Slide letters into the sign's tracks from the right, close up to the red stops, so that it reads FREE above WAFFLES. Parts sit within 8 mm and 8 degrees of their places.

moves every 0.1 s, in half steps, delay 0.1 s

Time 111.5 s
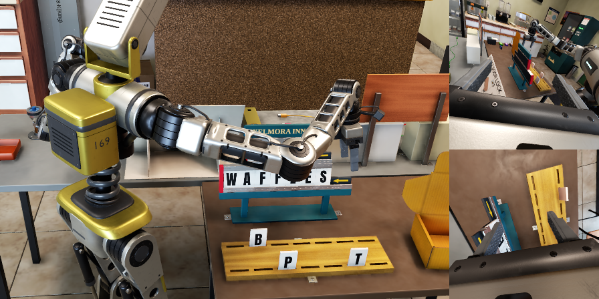C530 R594689558519598493509492401080e545657504 L430648640593507464465492407110e362707628

R465436438509498487500
R469442444509498487500
R474456459507498490500
R483470473505498496500
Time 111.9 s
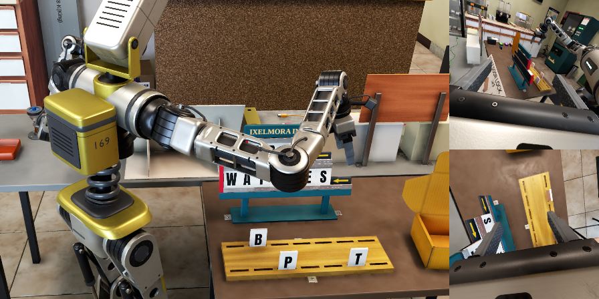C530 R586675544531595501509498400080e538650485 L430648640593507464465492407110e362707628

R493488487
R499496497501500498500
hold
hold
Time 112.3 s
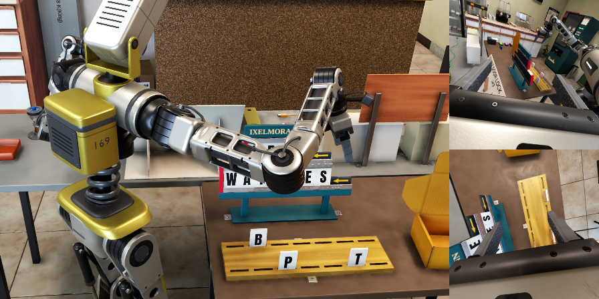C530 R584671541534594504510500401080e535647480 L430648640593507464465492407110e362707628

hold
hold
hold
hold
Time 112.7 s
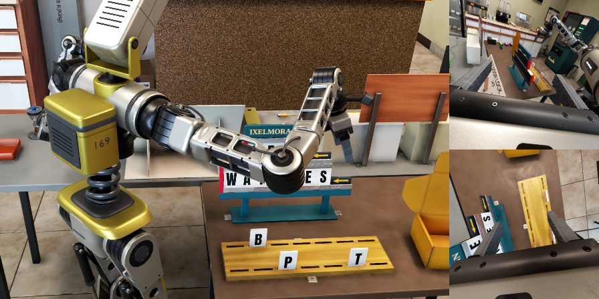C530 R584671541534594503510500401080e535647480 L430648640593507464465492407110e362707628

hold
hold
hold
hold
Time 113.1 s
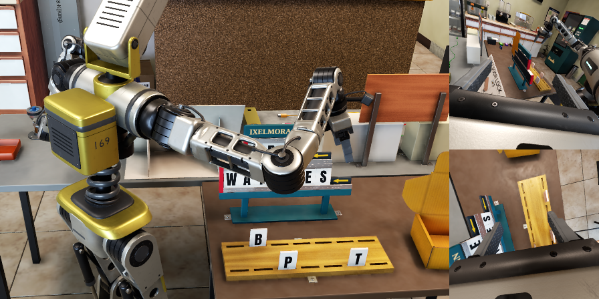C530 R584671541534594503510500401080e535647480 L430648640593507464465492407110e362707628

done
